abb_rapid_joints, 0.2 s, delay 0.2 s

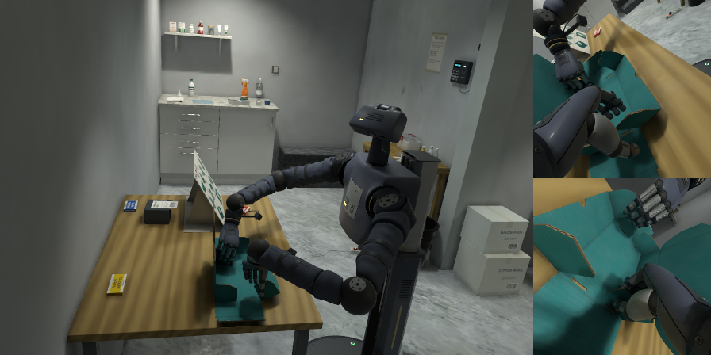R joints 60 35 -72 90 83 -54 -51, 554 -65 33, 25 1 -97, -3 100 0, 0, tips 17 40 124, 22 54 126, 4 49 124, -12 47 120, -28 51 109. L joints 57 51 -66 103 99 -68 -47, 455 149 65, -7 -1 -100, 1 100 -1, 62, tips 15 -1 125, 21 -78 126, 4 -77 125, -12 -76 121, -27 -82 110. Torso joints 649. Base. Camera 654 1284 861, -16 -93 -34, -99 14 8
T_ROB_R: MoveAbsJ [60.0,35.3,-71.9,90.4,82.9,-54.0,-50.7], vmax, fine, tool0;
T_ROB_R: g_MoveTo 0.0;
T_ROB_R: Set_thumb [16.7,40.1,123.6];
T_ROB_R: Set_index [22.5,54.2,126.1];
T_ROB_R: Set_middle [3.8,49.3,124.2];
T_ROB_R: Set_ring [-11.5,46.6,120.3];
T_ROB_R: Set_little [-28.3,50.7,108.9];
T_ROB_L: MoveAbsJ [56.6,50.7,-65.5,102.6,99.2,-68.0,-47.3], vmax, fine, tool0;
T_ROB_L: g_MoveTo 61.6;
T_ROB_L: Set_thumb [15.1,-1.0,124.5];
T_ROB_L: Set_index [20.7,-77.8,125.6];
T_ROB_L: Set_middle [4.0,-77.3,125.4];
T_ROB_L: Set_ring [-12.5,-76.5,121.4];
T_ROB_L: Set_little [-27.0,-81.8,109.7];
Set_torso [648.7];
Set_base [0.0,0.0,0.0];

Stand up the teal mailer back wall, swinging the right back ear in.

T_ROB_R: MoveAbsJ [59.7,34.7,-72.0,89.2,83.6,-54.1,-51.6], vmax, fine, tool0;
T_ROB_R: Set_thumb [11.1,61.5,114.2];
T_ROB_R: Set_index [18.9,32.3,115.1];
T_ROB_R: Set_middle [4.6,43.7,121.2];
T_ROB_R: Set_ring [-11.5,46.5,120.3];
T_ROB_R: Set_little [-29.1,48.4,109.0];
T_ROB_L: MoveAbsJ [56.8,50.5,-65.5,102.3,99.2,-68.2,-47.2], vmax, fine, tool0;
T_ROB_L: g_MoveTo 32.4;
T_ROB_L: Set_thumb [15.1,-19.7,124.5];
T_ROB_L: Set_index [20.7,-64.3,125.6];
T_ROB_L: Set_middle [4.0,-65.3,125.4];
T_ROB_L: Set_ring [-12.5,-64.4,121.4];
T_ROB_L: Set_little [-27.3,-68.2,109.4];
